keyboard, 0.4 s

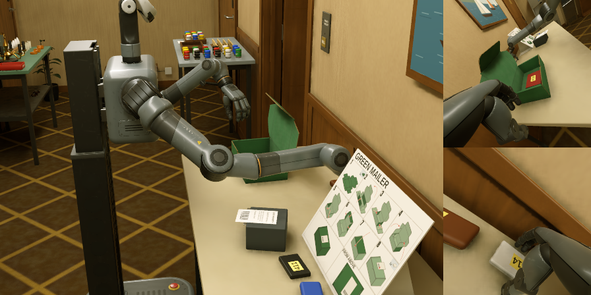R 432 789 1470, 2 100 0, 100 -2 3, 76, tips 16 1 123, 28 93 124, 6 93 125, -17 94 121. L 42 669 2080, 9 99 -10, -61 14 78, 42, tips 17 -18 123, 26 -76 124, 6 -76 125, -15 -76 121. Base. Camera 1605, -1 36 93, 100 2 0

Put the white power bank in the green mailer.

R> x15 thumb 0 8 0 index -1 -10 0 middle 0 -8 0 ring 0 -6 0 L> x1
